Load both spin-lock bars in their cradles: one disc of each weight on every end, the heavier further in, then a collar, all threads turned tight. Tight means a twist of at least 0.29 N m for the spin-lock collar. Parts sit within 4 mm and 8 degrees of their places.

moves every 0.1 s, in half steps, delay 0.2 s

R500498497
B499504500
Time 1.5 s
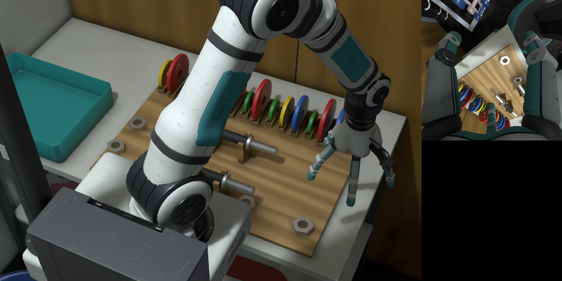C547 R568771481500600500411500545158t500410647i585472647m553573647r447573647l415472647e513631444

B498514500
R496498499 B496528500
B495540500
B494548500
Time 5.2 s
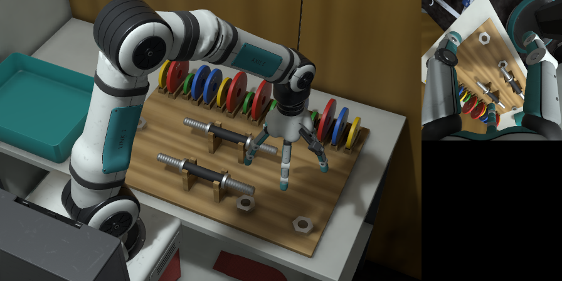C547 R534771493500600500411500545158t500410647i585472647m553573647r447573647l415472647e464650447

hold
hold
hold
hold
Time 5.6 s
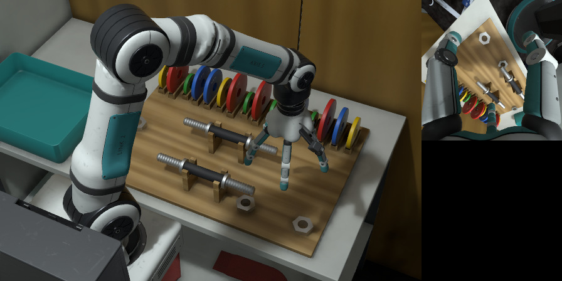C547 R534771493500600500411500545158t500410647i585472647m553573647r447573647l415472647e463652446

hold
Ri503499499l497499499
Ri512496494l488496494
Ri519494489l481494489
Ri516495490l484495490
Ri513496491l487496491
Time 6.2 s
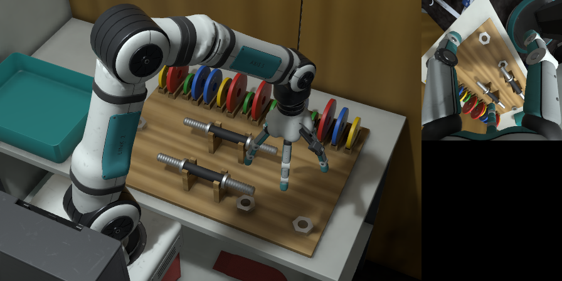C547 R534771493500600500411500545158t500410647i589471645m553573647r447573647l411471645e463652446

Ri510497492l490497492
Ri508497493l492497493
hold
R498500499t500501500m499499500r501499500
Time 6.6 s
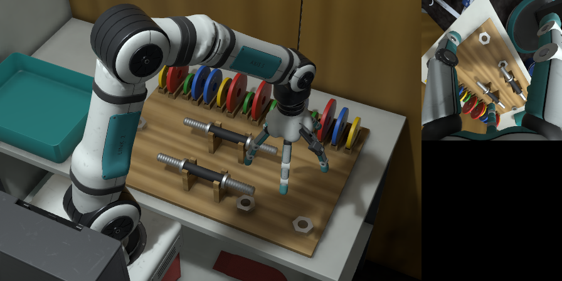C547 R534771493500600500411500545158t500410647i608465633m553573647r447573647l392465633e463652446

R494506495499498502500t500504500i501500499m497496500r503496500l499500499
R485514490499496502500t500508500m496494500r504494500
R468530482496494502500t500510500m495493500r505493500
R453546475493490505500t500510500m494492500r506492500
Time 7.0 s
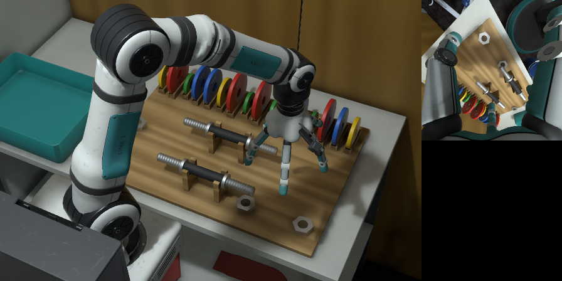C547 R533771493499600499410500544158t500412647i613463629m551571647r449571647l387463629e463652446

R441558468489486507500t500508500m494492500r506492500
R435564465489484507500t500506500m494491500r506491500
R434566464491486508500t500505500m494491500r506491500
R434566464491486508500t500506500m494491500r506491500
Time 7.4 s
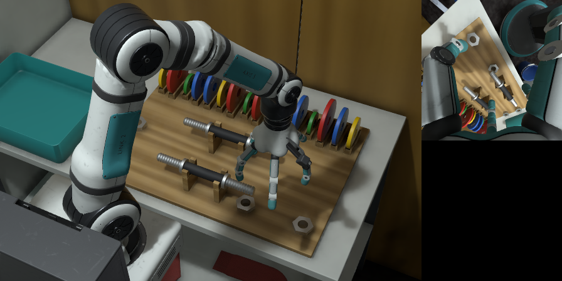C547 R526779489497600496408499539138t500423647i613463629m545562647r455562647l387463629e463652447

R434566464488484508500t500507500m494491500r507491500
R434566464488484508500t500507500m493491500r507491500
R440560466489486507500t500508500m493491500r507491500
R447554470492488506500t500508500m493491500r507491500
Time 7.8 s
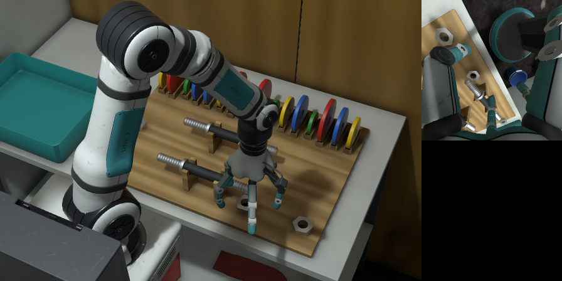C547 R509796480492599485404496527112t500432647i613463629m537550647r463550647l387463629e465654451

R460542480493490505500t500508500m493491500r507491500
R474532487496494502500t500508500m493491500r507491500
R487532497499496502500t500509500m493491500r507491500
R496536502t500510500m493490500r507490500
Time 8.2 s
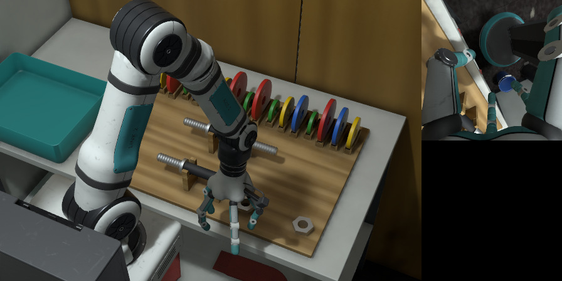C547 R497808474489597478402493518088t500442647i613463629m529539647r472539647l387463629e469657457

R500528503t500510500m493490500r507490500
R500514503t500511499m493490499r507490499
R500504500t500511499m493490499r507490499
R500502500t500511500m493491500r507491500
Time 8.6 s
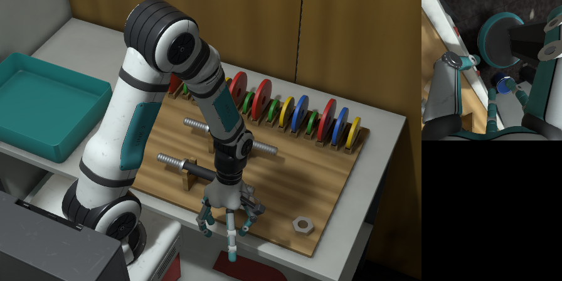C547 R496815474488597477402492516061t500454647i613463629m520528647r480528647l387463629e474661462

R501500498t500511500m497496500r503496500
Rt500511500m497496500r503496500
Rt500511500
Rt500502499m498497499r502497499
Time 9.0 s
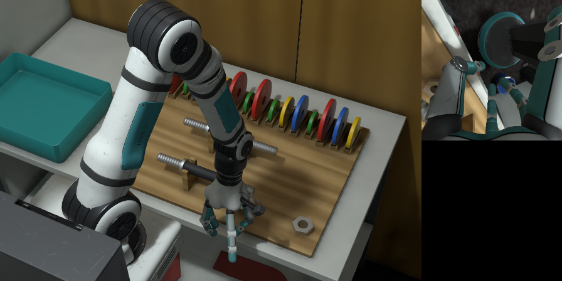C547 R496816475488597477402492516035t500468647i613463629m513518647r487518647l387463629e475661463

Rt500509495i497501503m494491495r506491495l503501503
Rt500502500i500500501m500499500r499500500l500500501
Rm501502501r498502501
R500498497t500500502m503504502l499500499
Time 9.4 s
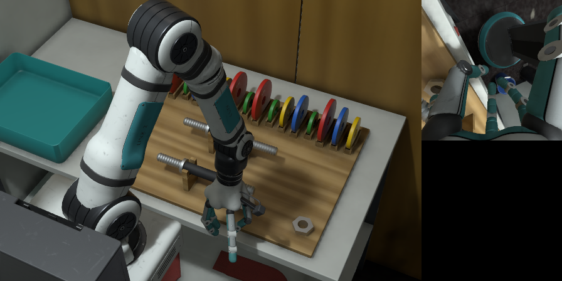C547 R496816475488597477402492516025t500476646i613463629m511515646r489515646l387463629e474661463

Rt500505498i499500501m497497498r503496498l501500501
Rt500500501i501500499m501501500r500501500l499500499
Rt500499501i502499498l498499497
Rt500499501l498499498
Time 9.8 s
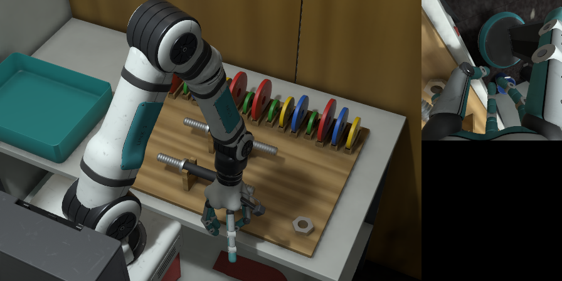C547 R496816475488597477402492516021t500481646i611464631m510514646r489514646l389464631e474661462

R500502500m501501501r499501501l497499497
R500508503i501500499
R503518505
R505530509
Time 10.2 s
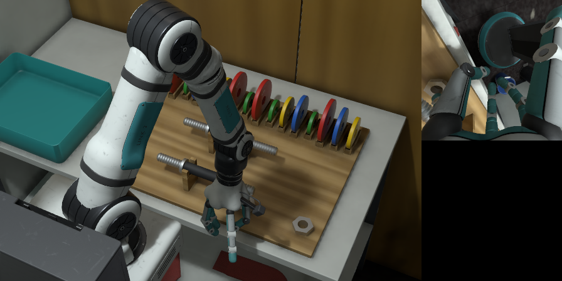C547 R496816475488597477402492516023t500480646i613463629m511516646r489516646l389464631e475661463

R504534514
R506532512
R506524508
R510514500
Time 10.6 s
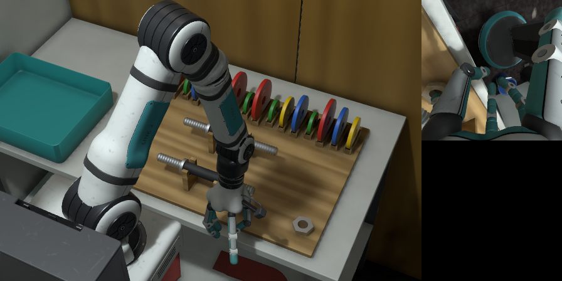C547 R497822477488597477402492516023t500481646i611464631m512516647r489516647l388464630e479666467

R513506493500502500500
R522500489499502502500
R527496489l499499499
R530496486497500500500
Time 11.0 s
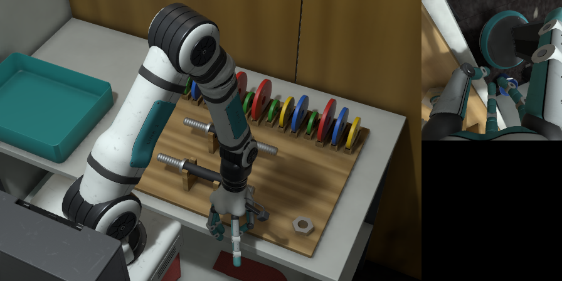C547 R499826478488597477402492517023t500481646i611464631m512516647r489516647l388464630e482669470

R535496482497500500500l498499498
R544494481496500502500l501500500
R545494483496500502500l501500500
R538496495496500502500l499499498
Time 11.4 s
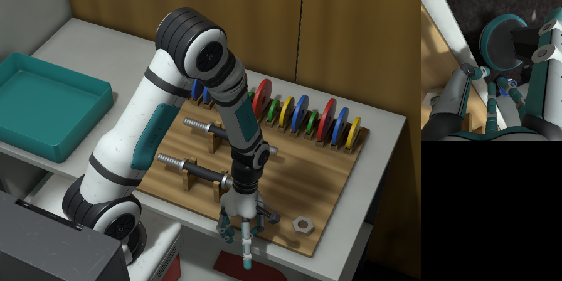C547 R506825475487596475402491517023t500481646i611464631m512516647r489516647l387464630e486670468

R533496507l499499499
R541494516497500500500l500499500
R553494520494500501500l500499500
R564494526493500502500
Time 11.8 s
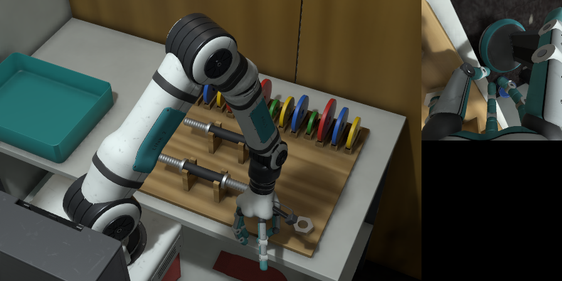C547 R514824474485595473402490517023t500481646i611464631m512516647r489516647l388464629e489672466

R564492526495500503500l499499499
R555494521496500502500
R540494514497500500500
R522496508497500500500l499500499
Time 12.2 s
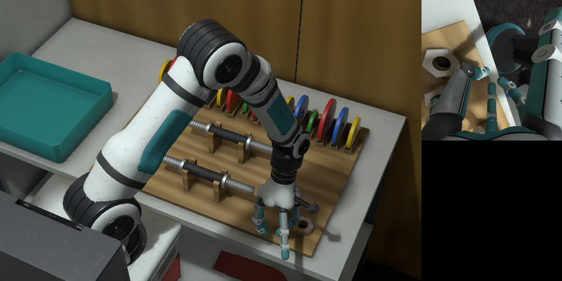C547 R526823479484594469402489517023t500481646i611464631m512516647r489516647l388463630e494677468

R512496504
R506498502l499500500
hold
hold
